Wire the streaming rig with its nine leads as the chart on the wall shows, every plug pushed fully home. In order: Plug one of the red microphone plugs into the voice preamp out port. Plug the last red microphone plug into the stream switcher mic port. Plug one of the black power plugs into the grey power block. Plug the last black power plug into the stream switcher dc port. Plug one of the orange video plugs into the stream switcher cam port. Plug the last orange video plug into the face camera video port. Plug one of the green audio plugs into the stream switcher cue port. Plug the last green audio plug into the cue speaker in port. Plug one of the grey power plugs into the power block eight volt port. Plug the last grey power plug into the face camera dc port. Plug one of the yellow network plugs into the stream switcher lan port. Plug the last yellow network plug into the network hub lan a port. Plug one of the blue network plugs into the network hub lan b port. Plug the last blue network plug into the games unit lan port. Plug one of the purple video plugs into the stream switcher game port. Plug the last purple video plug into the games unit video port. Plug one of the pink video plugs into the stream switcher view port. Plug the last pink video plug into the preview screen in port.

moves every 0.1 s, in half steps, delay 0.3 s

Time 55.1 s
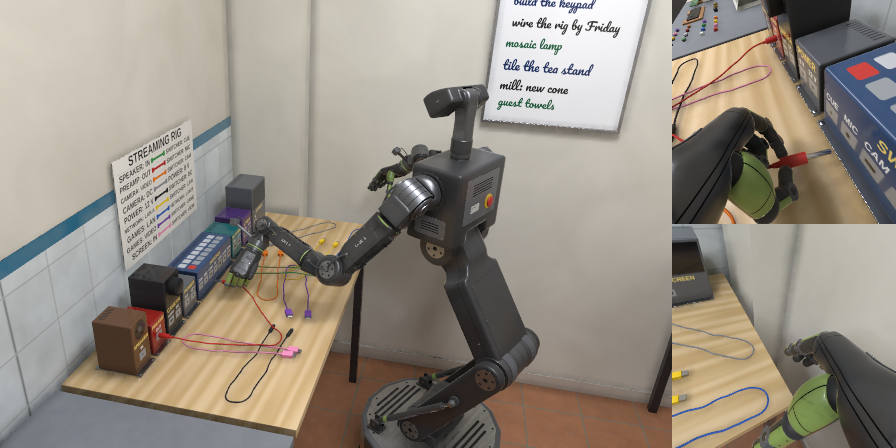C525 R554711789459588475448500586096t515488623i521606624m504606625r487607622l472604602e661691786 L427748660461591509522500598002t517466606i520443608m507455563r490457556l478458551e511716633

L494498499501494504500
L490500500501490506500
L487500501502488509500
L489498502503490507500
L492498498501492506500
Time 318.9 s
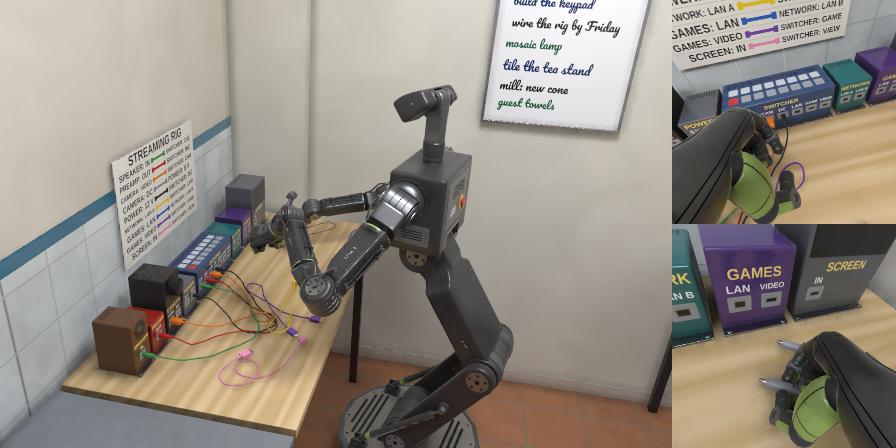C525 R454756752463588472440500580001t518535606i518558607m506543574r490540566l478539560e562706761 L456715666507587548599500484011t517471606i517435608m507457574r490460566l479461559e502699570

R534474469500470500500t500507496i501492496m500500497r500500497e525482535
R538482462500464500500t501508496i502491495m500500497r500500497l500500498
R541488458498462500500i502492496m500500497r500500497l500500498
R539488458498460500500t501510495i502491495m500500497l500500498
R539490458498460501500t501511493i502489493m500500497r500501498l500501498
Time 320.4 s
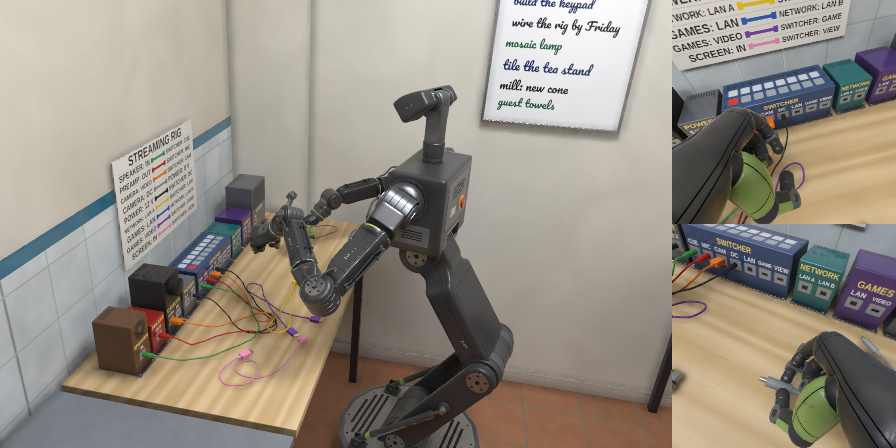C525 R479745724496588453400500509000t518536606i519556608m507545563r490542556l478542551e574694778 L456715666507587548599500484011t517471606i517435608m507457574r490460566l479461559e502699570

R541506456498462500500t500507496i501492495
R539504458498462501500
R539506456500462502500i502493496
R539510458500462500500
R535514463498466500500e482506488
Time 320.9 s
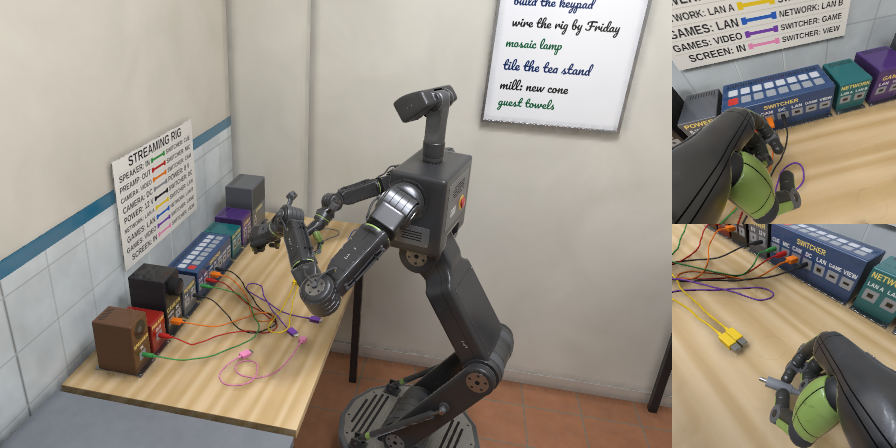C525 R490747713513588455404500473000t518535606i519556608m507545562r490543556l478542551e573694777 L456715666507587548599500484011t517471606i517435608m507457574r490460566l479461559e502699570

R527520473498476500500e487510487
R516526483500486500500e491514486
R510530492500492500500
R504526499
R502516500
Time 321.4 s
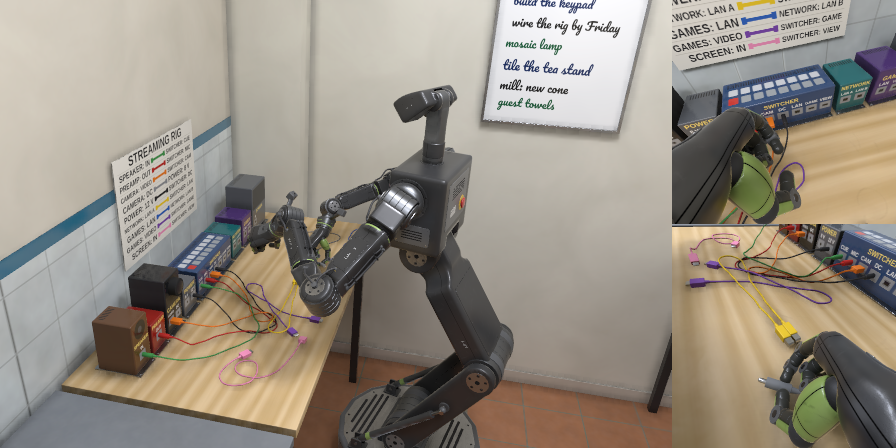C525 R499751703526588460416500445001t518535606i520556608m507545562r490543556l478542551e570696774 L456715666507587548599500484011t517471606i517435608m507457574r490460566l479461559e502699570

hold
hold
Rt501506497i500494497
Rt500502499i500498499
Rt500499500i500501500
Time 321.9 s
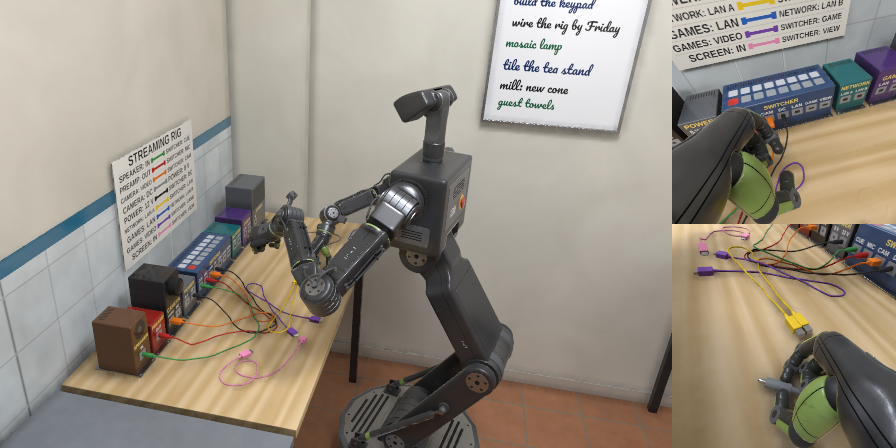C525 R500757702527588461418500442001t518535606i520556608m507545562r490543556l478542551e570699772 L456715666507587548599500484011t517471606i517435608m507457574r490460566l479461559e502699570

Rt500497500i501503500
Rt500495500i500505500
Rt500492502i499509500m500499505r500498504l500498504
Rt500496500i498506500m500498507l500499503
Rt499499500m500499508r500498507l501498506
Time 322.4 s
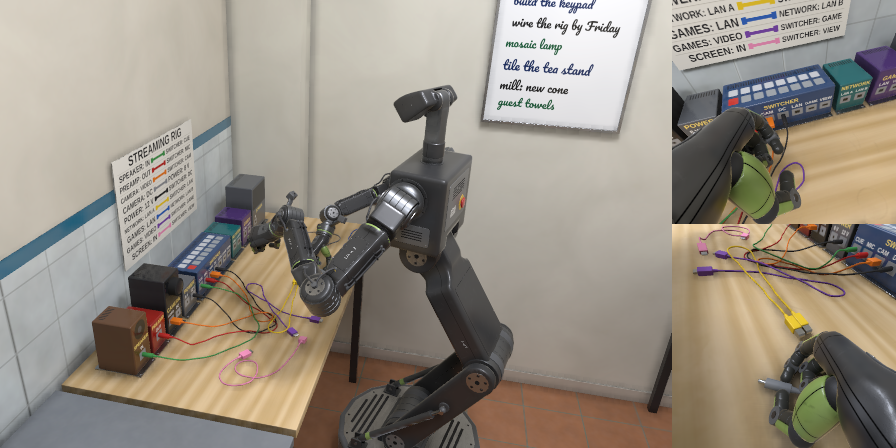C525 R500757702527588462418500442003t518533606i520558608m507545562r490543556l478542551e570699772 L456715666507587548599500484011t517471606i517435608m507457574r490460566l479461559e502699570

R502496500i499500500m500500506r500500504l501500503
R502480500i499500500m500500505r500500504l500500503
R502462500t500501500r500500502l500500502
R502448500r500500502
R502440500r500500502
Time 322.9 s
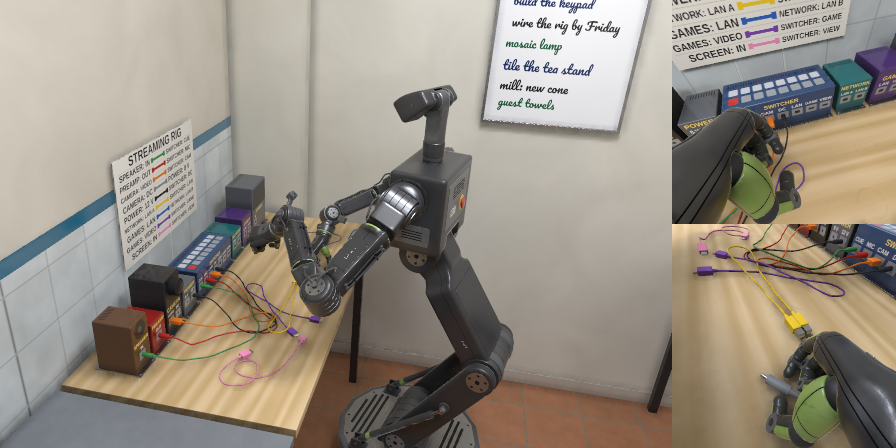C525 R500757702527588462418500442011t517528606i518565608m507544571r490541562l479540556e570699772 L456715666507587548599500484011t517471606i517435608m507457574r490460566l479461559e502699570

R501432502l501500501
R502428500r500499501
R502438500
R502454500l500499501e493474511
R502476500
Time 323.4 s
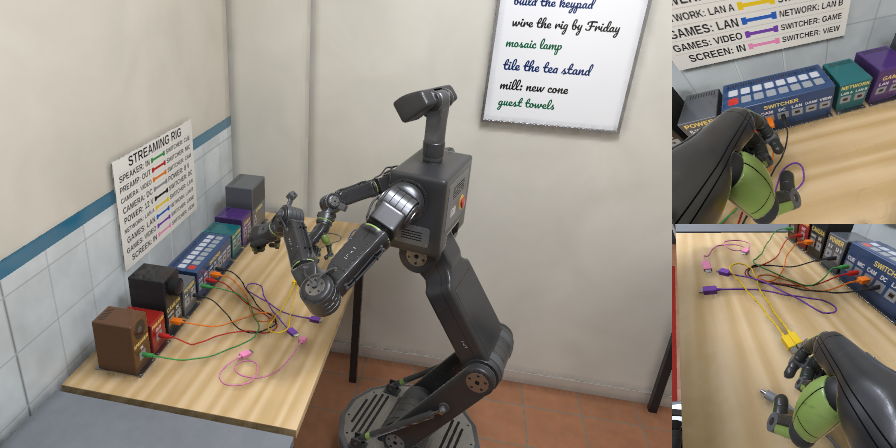C525 R500743702527588462418500442010t517529606i517565608m507543574r490541565l478540558e569693776 L456715666507587548599500484011t517471606i517435608m507457574r490460566l479461559e502699570

hold
hold
R496498509500508500500t500497500i500502500
R487498520500516500500
R476500531500524500500
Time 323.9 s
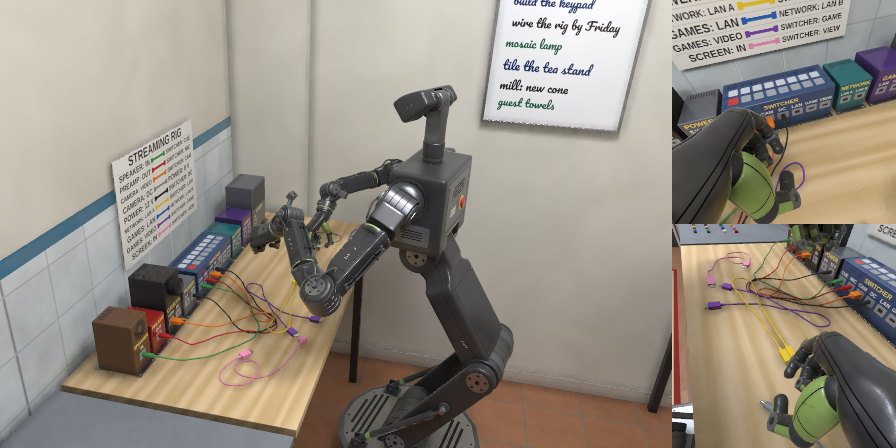C525 R500733702527588461418500442010t517529606i517565608m507543574r490540566l479539560e568688778 L456715666507587548599500484011t517471606i517435608m507457574r490460566l479461559e502699570

R466502541502530500500
R460500548502536500500
R460500550500538500500
R459500552500538500500
R459502552502538500500
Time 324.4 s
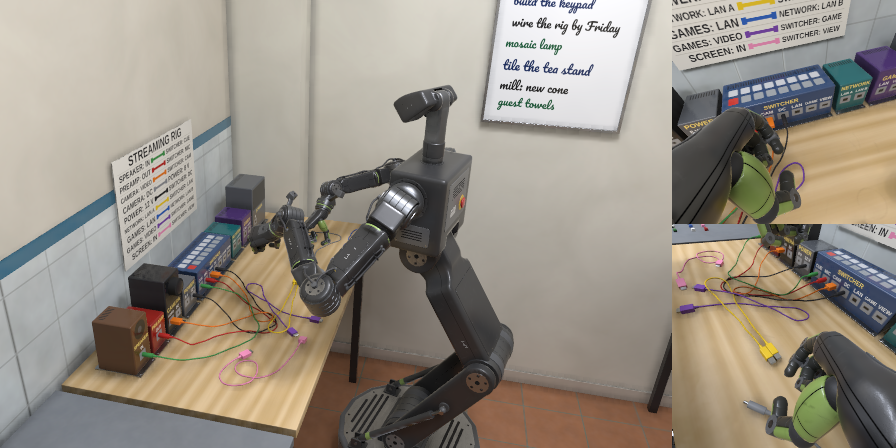C525 R495734708520588458410500457014t517526606i517567608m507543574r490540566l479539560e570688779 L456715666507587548599500484011t517471606i517435608m507457574r490460566l479461559e502699570

R460500550502540500500
R460500550500540500500
R460504550500538500500
R458506548502538500500
R458510548502538500500
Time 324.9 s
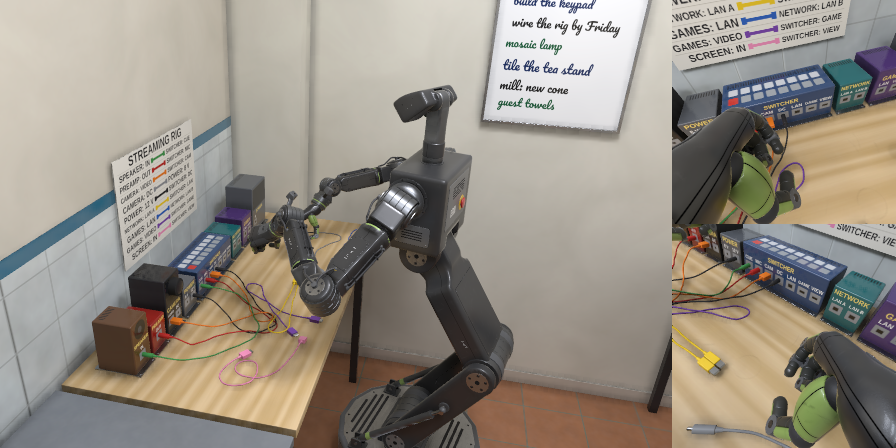C525 R483734721505588453400500491014t517526606i517567608m507543574r490540566l479539560e572687781 L456715666507587548599500484011t517471606i517435608m507457574r490460566l479461559e502699570

R460512550502540500500
R460516550502540500500
R458518548501538502500e481512485
R458518548501538502500
R460518550502540500500
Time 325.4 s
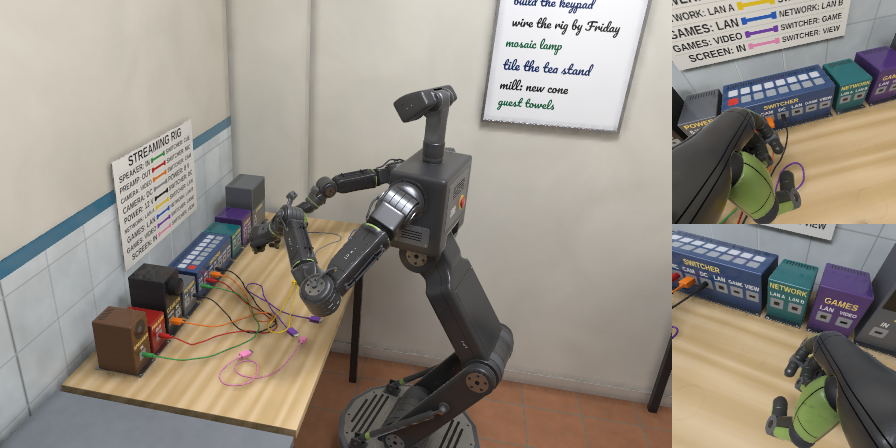C525 R470736735488588454403501526014t517526606i517567608m507543574r490540566l479539560e571689779 L456715666507587548599500484011t517471606i517435608m507457574r490460566l479461559e502699570

R460518550500540500500
R460518548500538500500
R461518544502536500500
R466516541502534500500
R474510531502526500500
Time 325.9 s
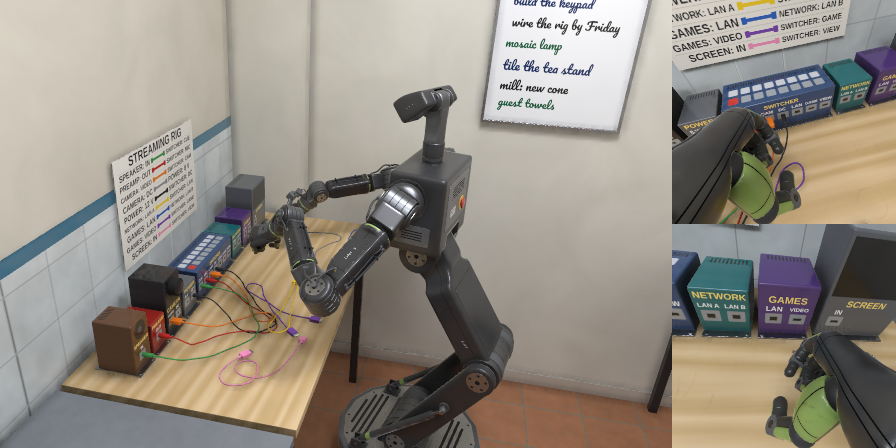C525 R458742749473588461419500558014t517526606i517567608m507543574r490540566l479539560e565693774 L456715666507587548599500484011t517471606i517435608m507457574r490460566l479461559e502699570

R483506521502518500500
R493502511
hold
hold
hold
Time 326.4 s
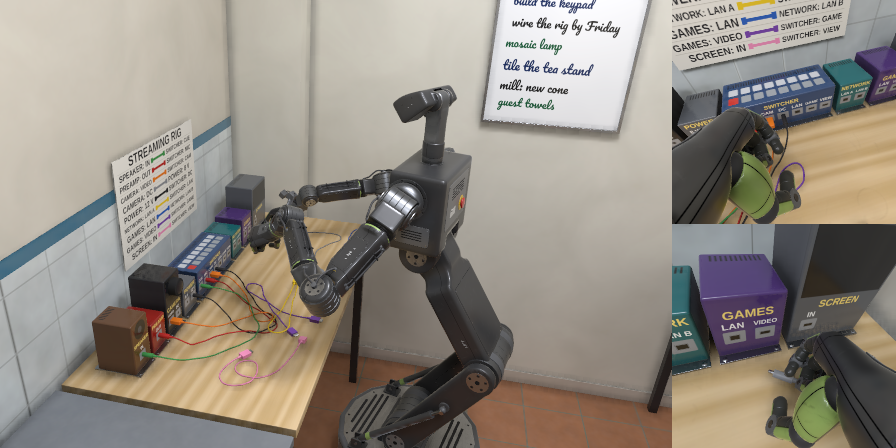C525 R449746758464588470437500577014t517526606i517567608m507543574r490540566l479539560e558696767 L456715666507587548599500484011t517471606i517435608m507457574r490460566l479461559e502699570

R494508509t500502499i500498499
R488518518t500506498i500495498m500500498r500500498l500501498
R483524521500498502500t500503499i500498499m499500500r500500499l500500499
R483526521t500499501i500501501m500500501r500500501l501500500
R488526518500498502500
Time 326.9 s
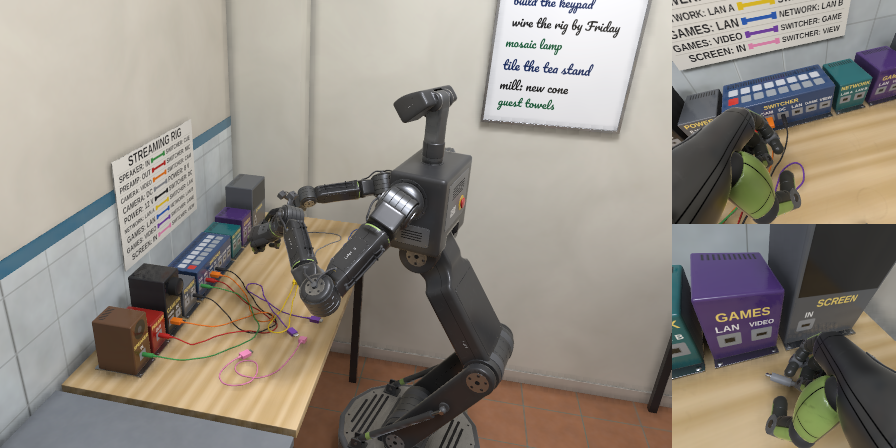C525 R448748760464589471438500578013t517527606i517566607m507543574r490540566l479539560e557696766 L456715666507587548599500484011t517471606i517435608m507457574r490460566l479461559e502699570

R493526511t500498501r500500501l500500501
R499524506
R502520500
R504512501
R504508499
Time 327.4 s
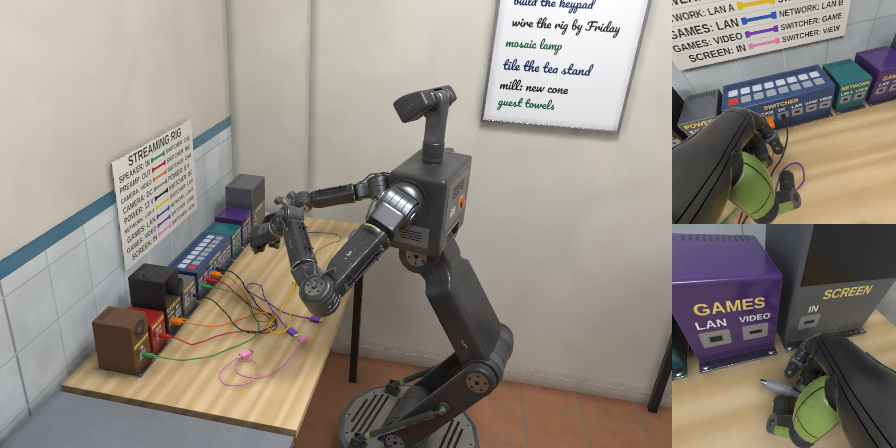C525 R444755764463588470436500577012t517528606i518566608m507543575r490540566l479539560e553697762 L456715666507587548599500484011t517471606i517435608m507457574r490460566l479461559e502699570

R504508499500500498500
hold
hold
Rt499500501i499501501
Rt500505501i500496501
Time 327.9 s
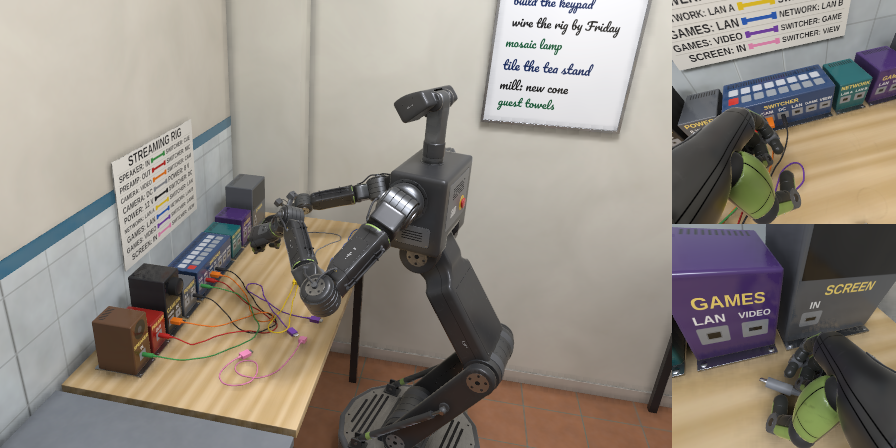C525 R444756765463588470436499577012t518528606i518566607m507543575r490540566l478539560e553698760 L456715666507587548599500484011t517471606i517435608m507457574r490460566l479461559e502699570

R507506497
R510504494e503496505
Ri500495500
Rt499501500i500495500
Rt499501500
Rt499502500i500495500
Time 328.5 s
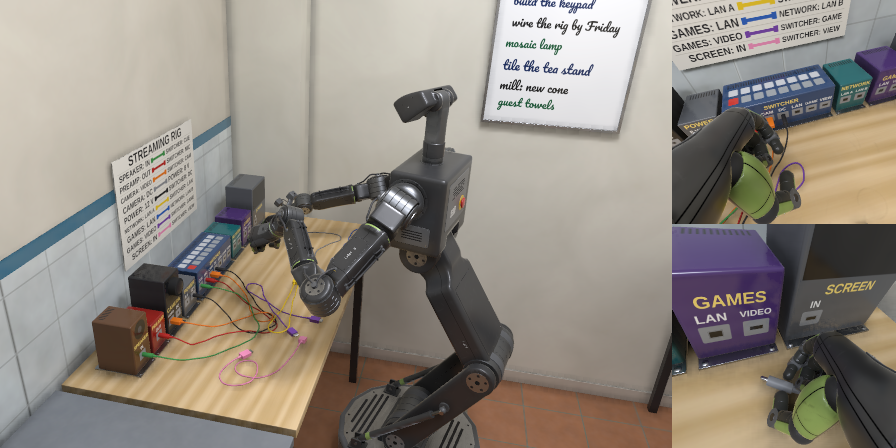C525 R444756764463588470436499577005t518533607i518562608m507543575r490540566l478539560e553697761 L456715666507587548599500484011t517471606i517435608m507457574r490460566l479461559e502699570

Rt499498500i500499500
Rt500505497i501494497m500500498r500500498l501500499
R506500499t501512493i502489493m500500497r500500497l501500497
R506486499t502518490i504484490m500500497r500500497
R504468499t502515492i503486492m500500497r500500497l501500497
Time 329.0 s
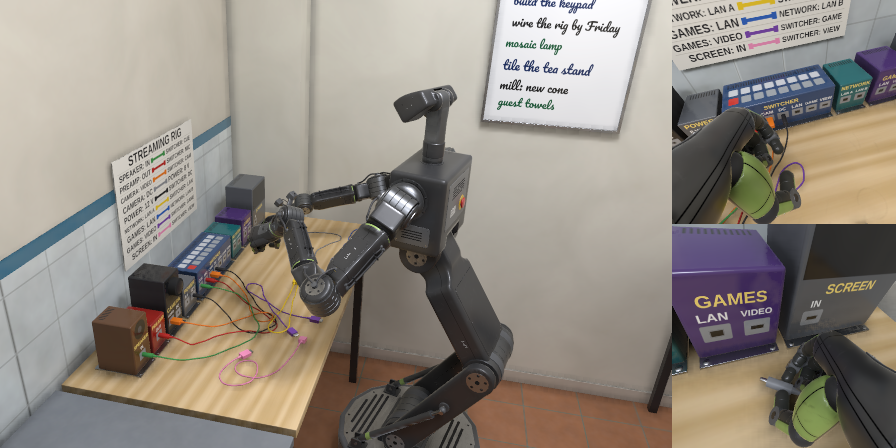C525 R444756764463588470436499577002t518533606i518558608m507543575r490540566l478539560e553697761 L456715666507587548599500484011t517471606i517435608m507457574r490460566l479461559e502699570

R511460490500490500500t501511495i502489495m500500497r500500497l501501497
R521464478500478500500t500507497i501493497m500500497r500500497
R532474470498470500500m500500497r500500497l500500498
R535482463498464500500m500500497r500500497l500500498
R536488461498462500500t501509495i502491495m500500497l500500498
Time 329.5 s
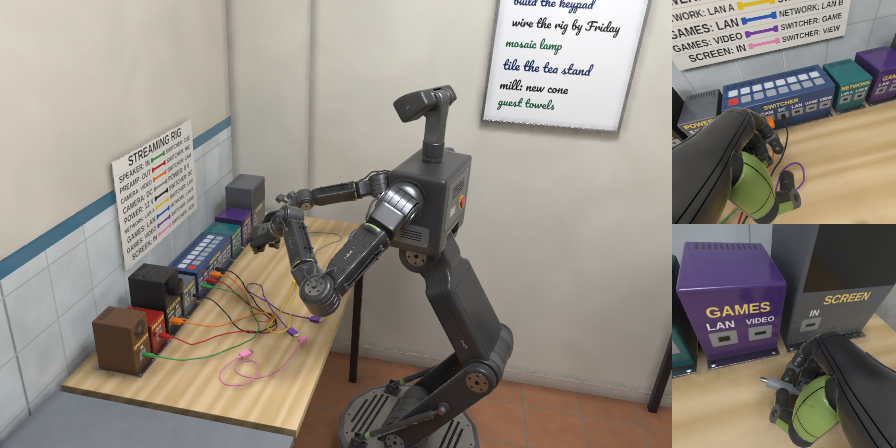C525 R446751762465588469433500574000t518535606i519556608m507543569r490540561l479539555e555696764 L456715666507587548599500484011t517471606i517435608m507457574r490460566l479461559e502699570

R536490461498462501500t501511494i502489494m500500497r500501498l500501498
R536490459498460501500t502513492i503488492m500500497
R538490460498460500500t502514491i503486491m500501498l500501499e514484520
R538490460498462500500t502516491i503485490r499501499l500501499e510484517
R536492459498462500500t502517490i504484489m500501499
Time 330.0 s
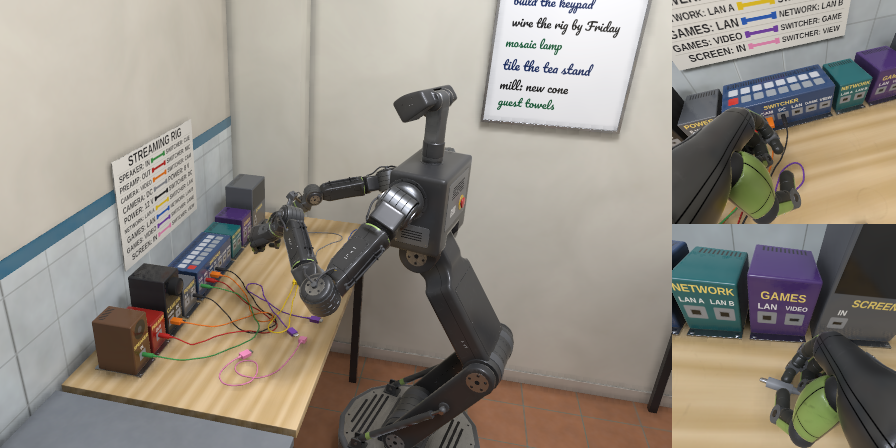C525 R455747752477588459412500548000t518536606i519556608m507544565r490540558l479540552e562694772 L456715666507587548599500484011t517471606i517435608m507457574r490460566l479461559e502699570

R536494459500462500500r500501499l500501499
R536498459500460500500t502515491i503485490r500502499
R538500460498460500500t501513493i503487492
R536502459498462500500t501510494i502489493
R536504461500462502500t501509495i502490494
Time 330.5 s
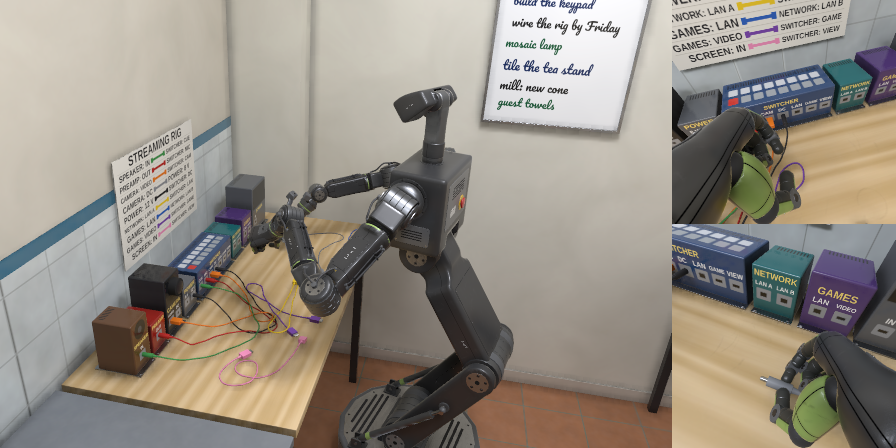C525 R465746741493588454401500515000t518536606i519556608m507545563r490542556l478542551e566691775 L456715666507587548599500484011t517471606i517435608m507457574r490460566l479461559e502699570

R536504459500460502500t500507497i501493496
R536504459498460500500
R536504459498462500500
R536508461500464500500t501507496
R533514465500468500500
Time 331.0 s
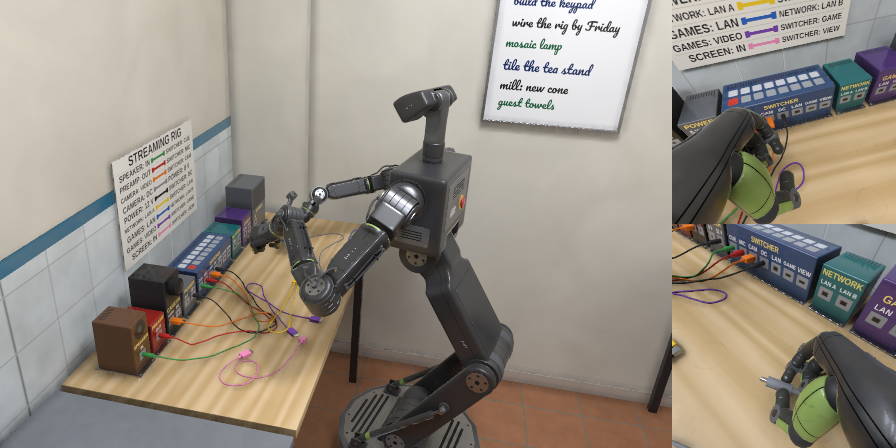C525 R475747730510588454402500479000t518535606i519556608m507545563r490543556l478542551e567693774 L456715666507587548599500484011t517471606i517435608m507457574r490460566l479461559e502699570

R522522474500476500500
R516528483498484500500
R510528494e493508488
R504526499500498500500
R502514500
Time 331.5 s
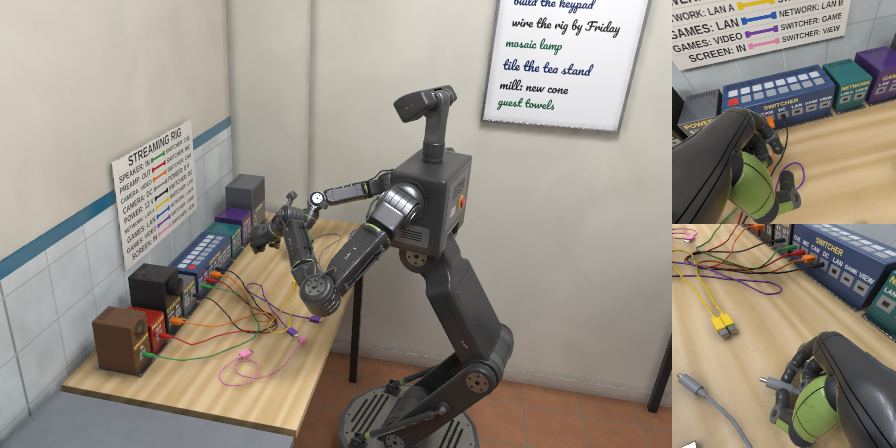C525 R483752721522588458412500453000t518535606i519556608m507545563r490543556l478542551e565697771 L456715666507587548599500484011t517471606i517435608m507457574r490460566l479461559e502699570

hold
R502498500
hold
Rt500506497i501495497
Rt500502499i500498499
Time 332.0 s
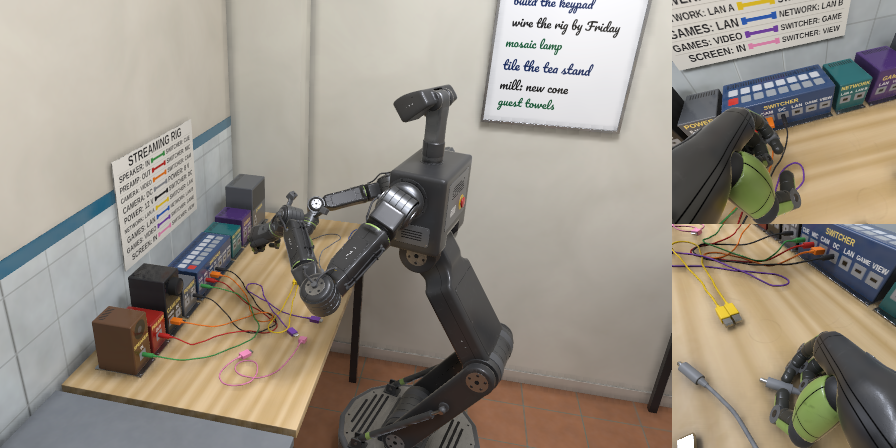C525 R483757721523588459413500451000t518535606i519556608m507545563r490543556l478542551e564698769 L456715666507587548599500484011t517471606i517435608m507457574r490460566l479461559e502699570

Rt500499500i500501500
Rt500497500i500503500
Rt500495500i499505500
Rt500492502i499508500m500499505r500498504l500498504
Rt500496501m500499506r500499504l500499503
Ri499506500m500500506r500498507l501498506
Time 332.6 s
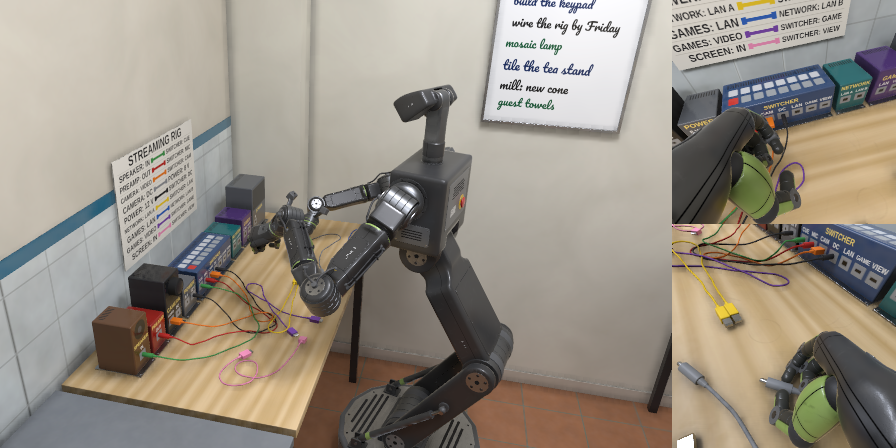C525 R483757721523588459413500451003t518534606i518558608m507545563r490543556l478542551e564698769 L456715666507587548599500484011t517471606i517435608m507457574r490460566l479461559e502699570

R502496500t499501499m499500506l501499503
R502480500m499500505r500500503l500500502
R502462500i500499500m500500504r500500502l500500502
R501448502i500498500m500500502r500500502
R502440500
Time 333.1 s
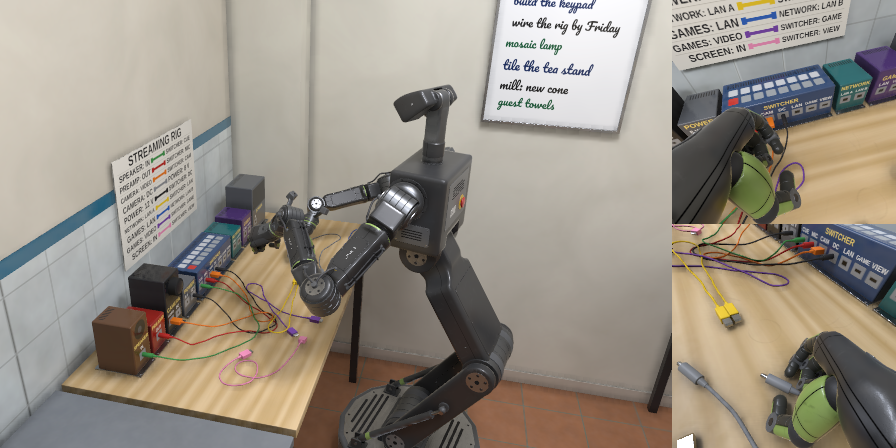C525 R483757721523588459413500451012t518528607i517567607m507544570r490540563l479539556e564698769 L456715666507587548599500484011t517471606i517435608m507457574r490460566l479461559e502699570

R502432500r500500502l500500502
R502430500i500499500
R502440500
R502454500l501500500
R502474500
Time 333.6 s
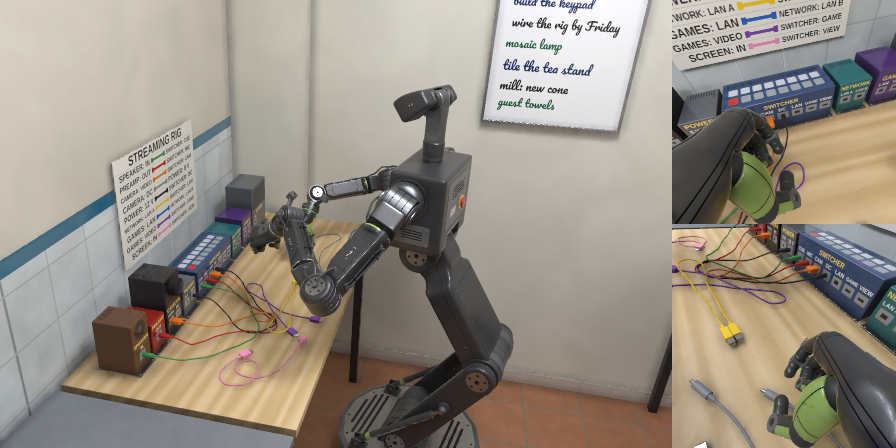C525 R483743721523588459413500451011t517529606i517566608m506544574r490540565l478539558e564693773 L456715666507587548599500484011t517471606i517435608m507457574r490460566l479461559e502699570

hold
hold
R507494506500506500500e506490510 L502500500500508500500t500502500i500498499
R511490515500514500500 L503502503500514502500
R517484524500524500500 L503504503498522501500t500502500i500498500
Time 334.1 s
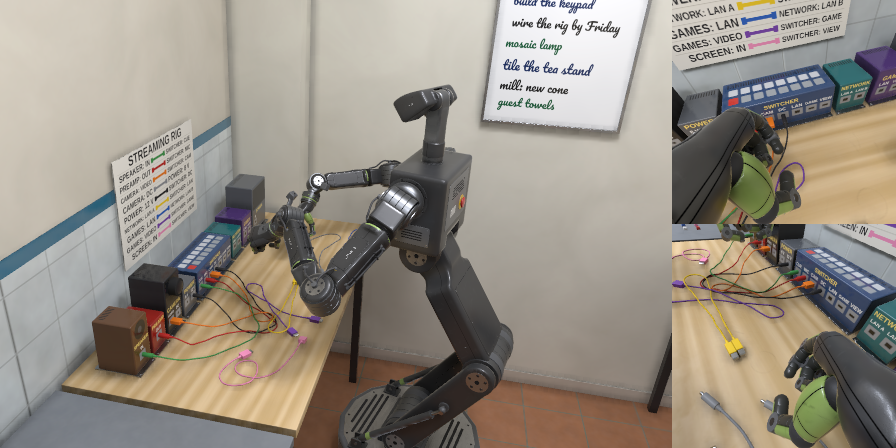C525 R483733721523588459413500451011t517529606i517565608m506544574r490541566l479539559e564689775 L456715666507587548599500484011t517471606i517435608m507457574r490460566l479461559e502699570

R521482532500530500500 L503508505498530501500
R522478536500534500500 L503508505498536501500
R524476538500536500500 L503510505498536501500
R524476538500536500500 L501510504498536501500
R524476538500536500500 L503510505498538501500
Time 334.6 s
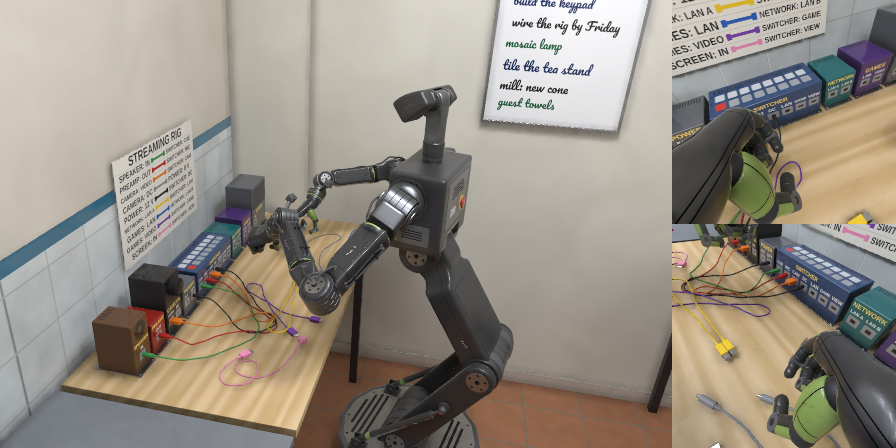C525 R486731725516588456406500465011t517529606i517565608m506544574r490541566l479539559e572686781 L456717666514588545595501469014t517473606i517432608m507457574r490460566l479461559e502697568

R524476538500536500500 L503510505498538501500
R524476538500536498500 L503510505498536501500
R524478538500536500500 L503510505500536502500
R524480538500536500500 L501510504500538502500
R524484538500538500500 L503510505497538503500
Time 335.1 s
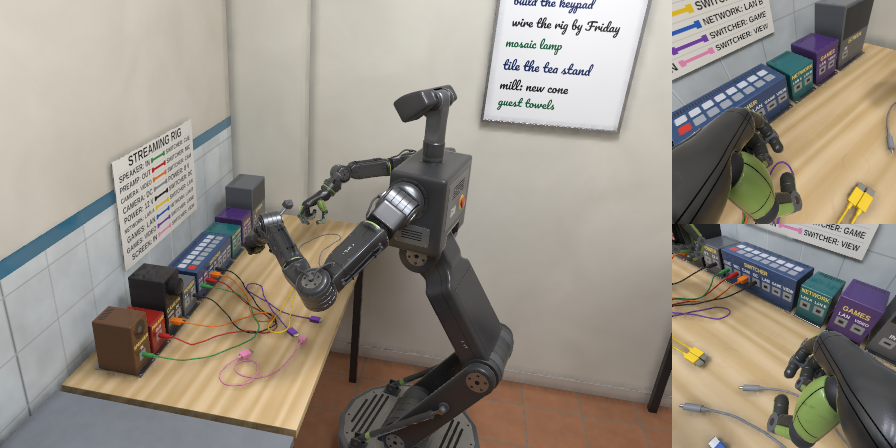C525 R491725736501588452400500498011t517529606i517565608m506544574r490541566l479539559e586681787 L457720667527589536579500439014t517474606i517432608m507457574r490460566l479461559e499694569

R524486538500538500500 L503508505499538504500
R524488536500536500500 L503510505500536502500
R524486536500536500500 L503512505500536502500
R524486536500538498500 L503510505499538504500
R522488536500536498500 L503510505499538504500
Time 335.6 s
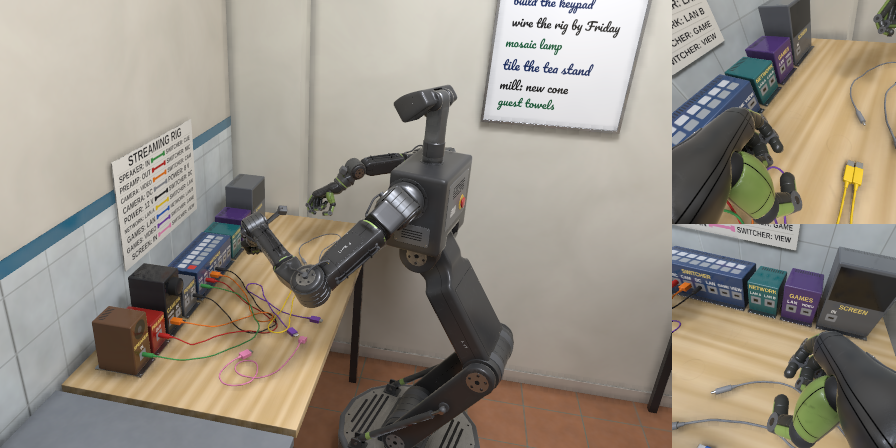C525 R497720746484588455405500532011t517529606i517565608m506544574r490541566l479539559e598677790 L458724668536590523553501415014t517474606i517432608m507457574r490460566l479461559e495695576

R521488534500534500500 L503510505497536503500
R519490531500530500500e518488502 L503512505499536504500
R515492522500524500500 L503510503499538504500
R511494515502516500500 L503512503500538502500
R506496508 L501512504500536502500
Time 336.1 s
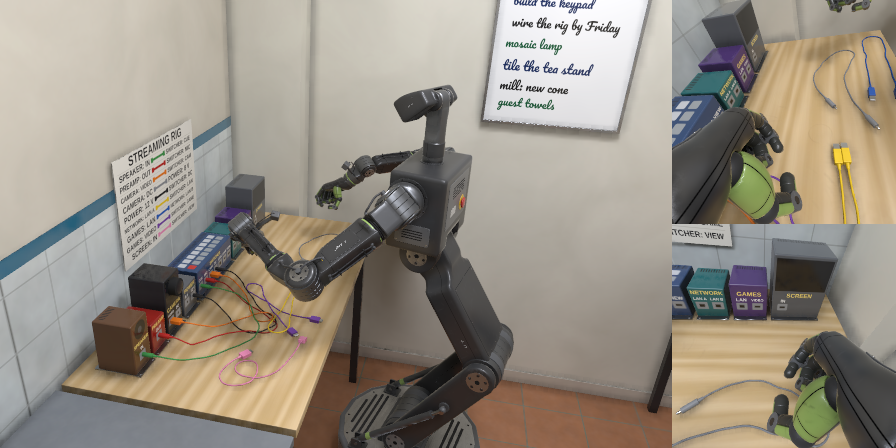C525 R502717756471588462421500561011t517529606i517565608m506544574r490541566l479539559e606675790 L458727669540591509521500402014t517474606i517432608m507457574r490460566l479461559e491697585

R504496501500502500500 L503512505499536504500
R502498499 L503510505501538504500
L503512503501538504500
R500498498 L503512505500536502500
L505512505500536502500
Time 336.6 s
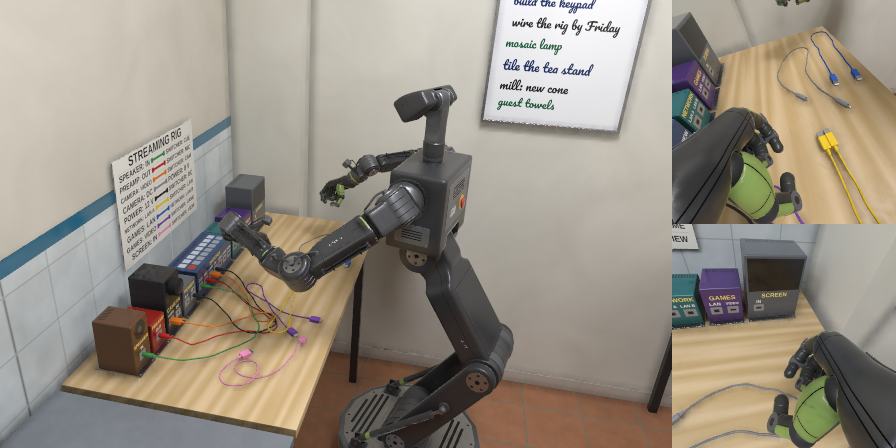C525 R504716761466588466429500571011t517529606i517565608m506544574r490541566l479539559e609674790 L459731670538592495487500401014t517474606i517432608m507457574r490460566l479461559e486696596

L505512505501538502500
L503512503501538504500
L503510503501536504500
L503512503501536502500
L503512503501538502500
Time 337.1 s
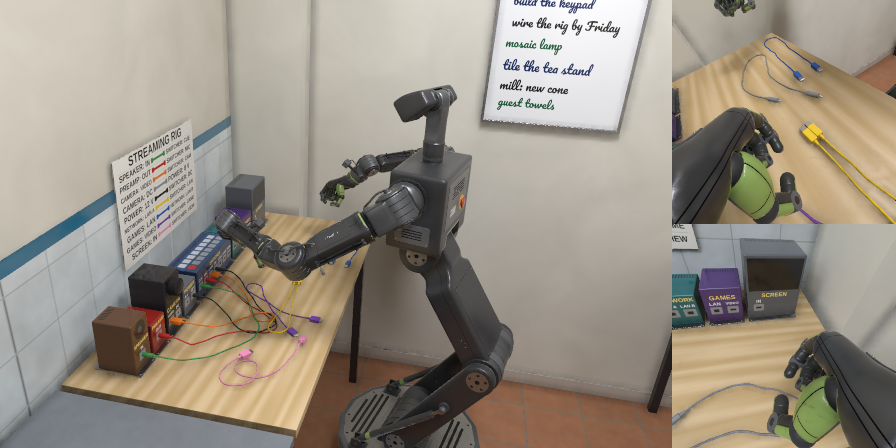C525 R504716760466588466429500571011t517529606i517565608m506544574r490541566l479539559e609674790 L459735671532593484454501411014t517474606i517432608m507457574r490460566l479461559e483695608

L503512503501538502500
L505510503501534502500
L505508503501530502500
L504506501501524502500e494486525
L502504500501516502500
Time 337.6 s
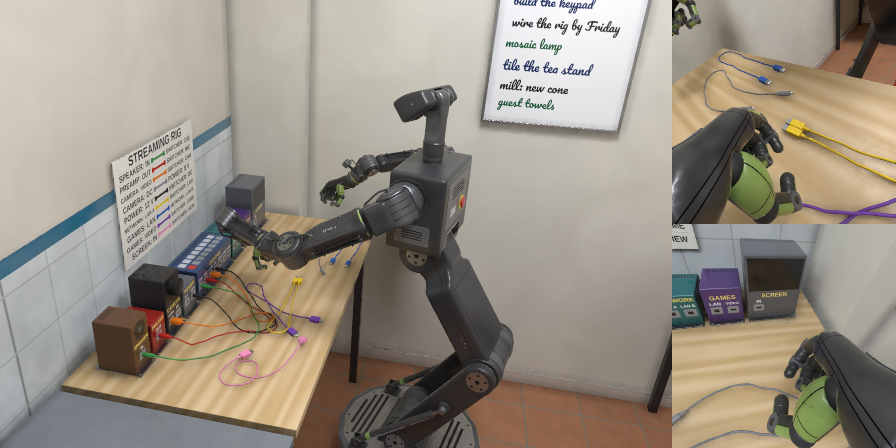C525 R504716760466588466429500571011t517529606i517565608m506544574r490541566l479539559e609674790 L459738672523594475426500432014t517474606i517432608m507457574r490460566l479461559e481692619

L500502498500508500500
L502500499
hold
hold
hold
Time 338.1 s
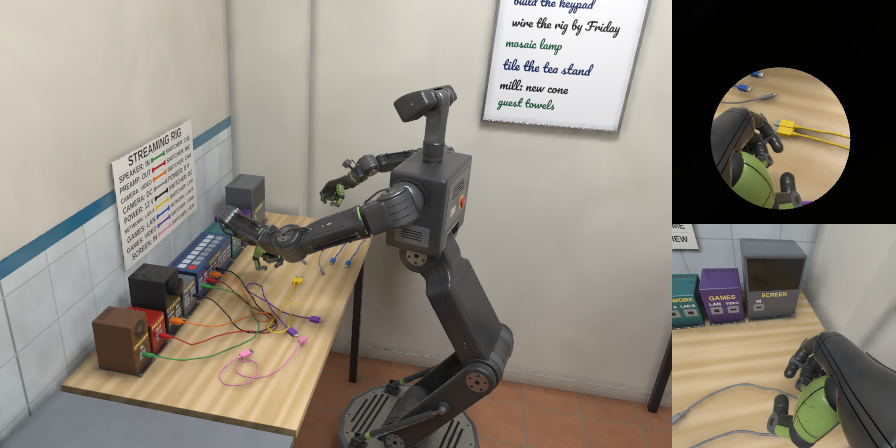C525 R504716760466588466429500571011t517529606i517565608m506544574r490541566l479539559e609674790 L459740673517595472415500448014t517474606i517432608m507457574r490460566l479461559e480690625

L501498496
R501498494
L501500496
hold
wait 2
B500498495
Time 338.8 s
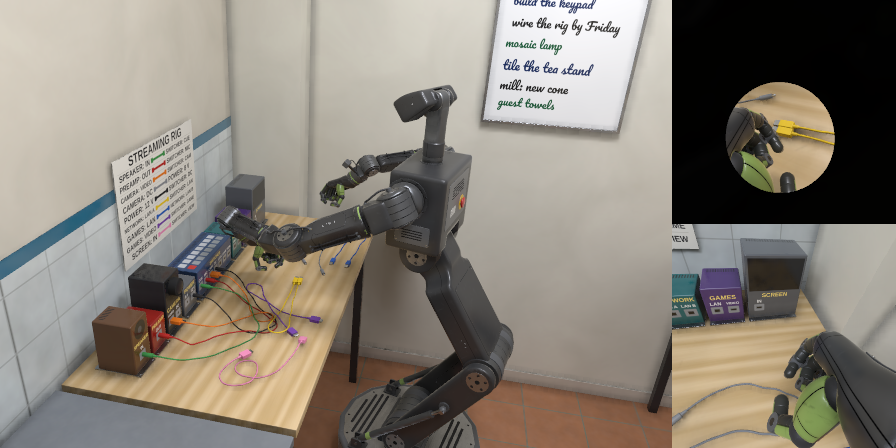C525 R504716760466588466429500571011t517529606i517565608m506544574r490541566l479539559e608674790 L459741672517595472415500448014t517474606i517432608m507457574r490460566l479461559e480690625

B498491481
L502496499 B496483463
R507498504500500500500 L507494504500500502500 B495476448
B494473441
B494473442
B495477452
